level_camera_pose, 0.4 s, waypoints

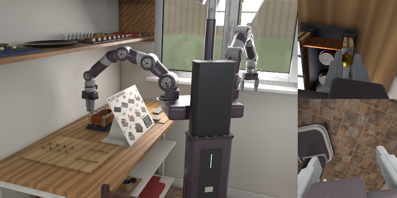R 709 481 2114, 0 100 0, 98 0 17, 94. L -363 588 1908, -1 100 0, -91 -1 42, 18. Base. Camera 717, 1 26 97, 100 -2 0
R677620779500600500598500517094 L409647727499600500409499542018 B500500500

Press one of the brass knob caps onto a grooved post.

L409648727499600500409499542000
